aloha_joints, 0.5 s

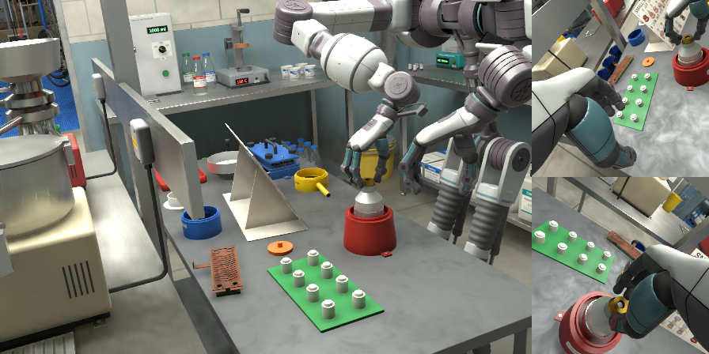R joints 107 4 -114 116 51 -87 127, 504 180 197, 0 0 -100, 99 -12 0, 34, tips 21 31 153, 34 86 154, 10 86 154. L joints 93 89 -87 100 116 -57 -49, 568 539 304, 1 0 -100, -65 76 -1, 69, tips 21 -13 153, 34 -102 155, 9 -103 155. Torso joints 543. Base. Camera 1265 1349 716, -35 -88 -34, -91 40 -9
[1.632, 1.552, -1.510, 1.740, 2.023, -0.989, -0.848, 0.58, 0.021, -0.013, 0.153, 0.034, -0.102, 0.155, 0.009, -0.103, 0.155, 1.871, 0.074, -1.993, 2.024, 0.895, -1.526, 2.208, 0.29, 0.021, 0.031, 0.153, 0.034, 0.086, 0.154, 0.010, 0.086, 0.154, 0.543, 0.000, 0.000, 0.000]

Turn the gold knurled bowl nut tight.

[1.631, 1.552, -1.510, 1.740, 2.023, -0.989, -0.848, 0.59, 0.021, -0.013, 0.153, 0.034, -0.103, 0.155, 0.009, -0.103, 0.155, 1.869, 0.073, -1.991, 2.022, 0.899, -1.533, 2.215, 0.21, 0.022, 0.035, 0.153, 0.034, 0.082, 0.154, 0.010, 0.079, 0.154, 0.543, 0.000, 0.000, 0.000]
